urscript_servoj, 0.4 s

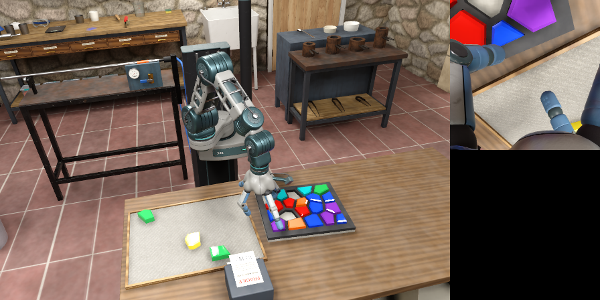R joints 33 -55 23 111 0 46 97, 536 53 889, 0 0 -100, 27 -96 0, 70, tips 0 -44 157, 124 0 138, 0 44 157, -124 0 138. Torso joints 584. Base. Camera 1409 -202 1729, -82 14 -55, 20 98 -5
servoj([0.5674, -0.9682, 0.3935, 1.9459, 0.0013, 0.7997, 1.6923])
rq_move(144)
set_thumb([0.000, -0.044, 0.157])
set_index([0.124, 0.000, 0.138])
set_middle([0.000, 0.044, 0.157])
set_ring([-0.124, 0.000, 0.138])
set_torso([0.584])
set_base([0.000, 0.000, 0.0000])

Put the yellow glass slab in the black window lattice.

servoj([0.7117, -0.9430, 0.4069, 1.9145, 0.0060, 0.8214, 1.0198])
set_middle([0.000, 0.045, 0.157])
set_base([0.000, 0.000, 0.0002])
